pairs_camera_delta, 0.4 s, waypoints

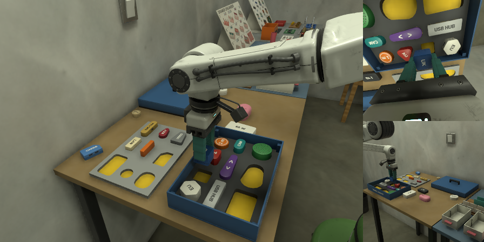R 57 73 636, 4 85 52, -46 48 -75, 40. Base. Camera 488, -5 -85 -52

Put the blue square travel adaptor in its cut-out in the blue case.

position x=-4 y=+32 z=+2 grip=-10 | base forward=+0 left=+0 turn_left=+0.0
